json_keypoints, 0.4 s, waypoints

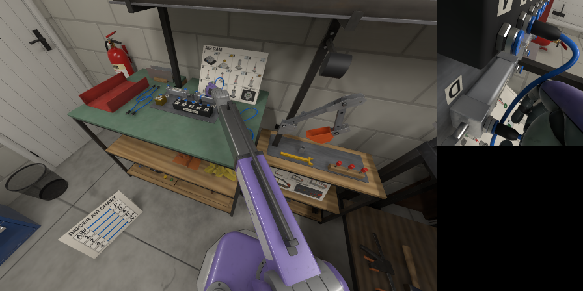R 827 508 899, 91 -6 -40, 7 100 1, 10, tips 18 27 104, 17 68 105, 6 36 87, -9 31 78, -18 32 70. Base. Head 20 50. Camera 29 199 1394, 60 22 -77, 34 -94 0
{"arm": {"points": [718.0, 515.7, 947.1, 826.4, 493.2, 898.5, 828.6, 522.8, 898.8], "thumb": [17.7, 27.3, 104.1], "index": [17.5, 67.9, 105.1], "middle": [6.3, 36.2, 86.5], "ring": [-9.1, 31.3, 78.5], "little": [-18.3, 32.4, 69.9]}, "base": [0.0, 0.0, 0.000], "head": [0.350, 0.874]}

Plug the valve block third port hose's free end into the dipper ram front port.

{"arm": {"points": [681.2, 522.8, 964.4, 789.9, 500.5, 916.3, 792.0, 529.8, 916.6], "thumb": [17.5, 27.4, 103.4], "index": [17.2, 68.3, 104.9], "middle": [6.6, 35.8, 86.7], "ring": [-9.1, 30.9, 77.3], "little": [-17.6, 32.5, 70.1]}, "base": [0.2, -0.2, 0.000]}
